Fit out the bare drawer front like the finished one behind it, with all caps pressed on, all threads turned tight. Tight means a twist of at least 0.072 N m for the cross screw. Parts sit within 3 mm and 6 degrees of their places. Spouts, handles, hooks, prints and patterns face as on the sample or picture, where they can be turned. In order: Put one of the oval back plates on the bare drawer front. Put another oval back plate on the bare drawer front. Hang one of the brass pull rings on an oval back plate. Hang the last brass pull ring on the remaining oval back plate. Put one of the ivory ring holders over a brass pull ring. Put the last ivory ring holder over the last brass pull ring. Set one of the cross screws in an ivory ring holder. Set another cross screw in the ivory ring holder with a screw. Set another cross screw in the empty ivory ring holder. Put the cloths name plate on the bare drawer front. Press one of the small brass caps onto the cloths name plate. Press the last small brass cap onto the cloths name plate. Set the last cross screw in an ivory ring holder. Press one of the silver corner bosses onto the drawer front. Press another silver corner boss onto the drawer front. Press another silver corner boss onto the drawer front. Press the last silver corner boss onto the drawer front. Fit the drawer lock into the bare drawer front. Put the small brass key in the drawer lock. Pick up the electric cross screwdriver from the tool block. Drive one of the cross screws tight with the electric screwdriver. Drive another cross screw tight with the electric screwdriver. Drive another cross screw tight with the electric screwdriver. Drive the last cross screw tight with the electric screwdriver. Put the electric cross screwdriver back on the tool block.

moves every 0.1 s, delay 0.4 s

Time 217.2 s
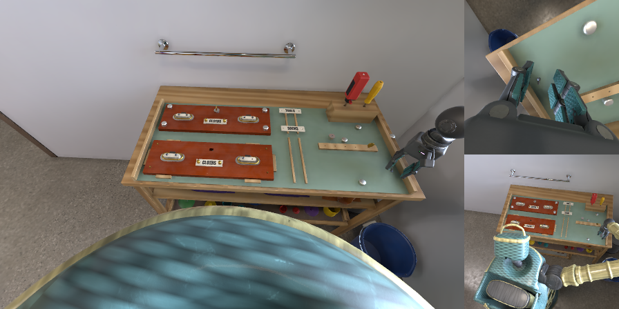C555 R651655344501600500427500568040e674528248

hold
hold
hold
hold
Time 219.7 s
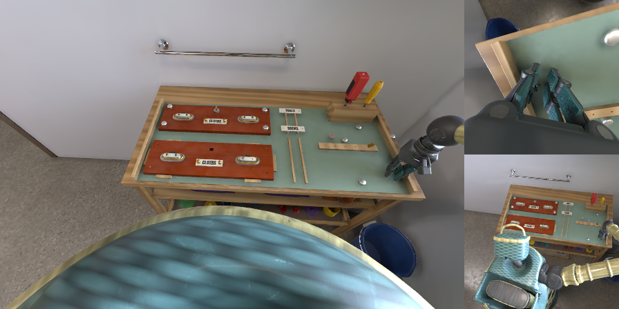C555 R652664344501600500417501555018e675531253

R500503500e502504499
R499499500
hold
R500500500
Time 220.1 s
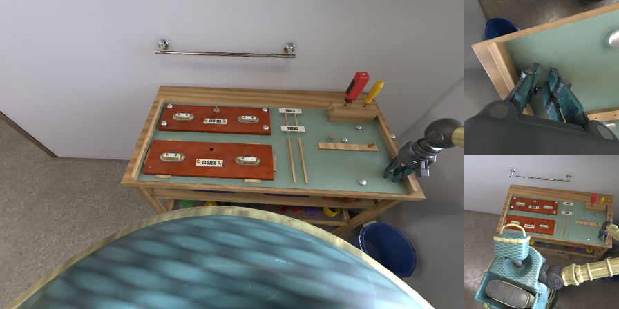C555 R652666344501600500417501555018e674532254

hold
hold
hold
R499499500500500500482e498497502
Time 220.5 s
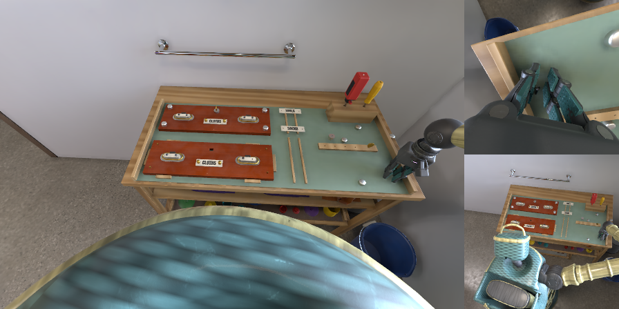C555 R652666344501600500417501555018e675533253

hold
hold
hold
R500500500
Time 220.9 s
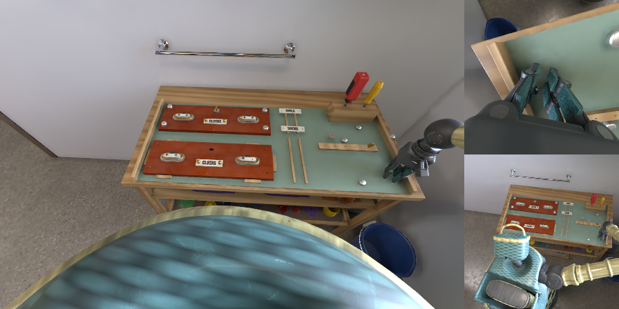C555 R652666344501600500417501555018e675533253

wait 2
R499491500
R499482500
R498467500
R495456501500501501500e500487480
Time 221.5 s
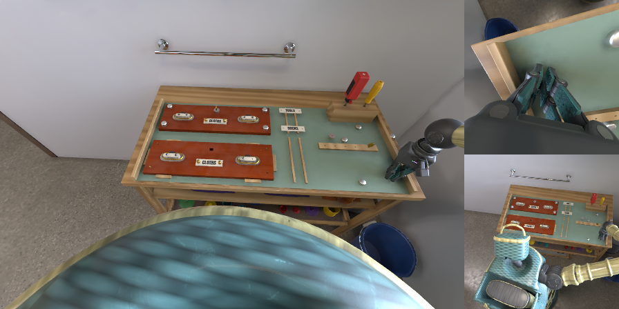C555 R652666343501600500417501555008e674532254

R484453502498502504500e500489482
R472458503497504507500
R458471505495506511500
R446484507493508514500
